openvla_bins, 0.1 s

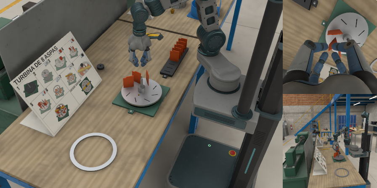R -9 -156 1507, 0 73 68, -66 51 -55, 21, tips 0 -20 158, 20 0 157, 0 20 157, -20 0 157. Base. Camera 1070, -1 -73 -68

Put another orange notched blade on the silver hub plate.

143 119 139 128 135 137 33 128 128 128 128 128 128 128 128 128 128 128 128 128 128 128
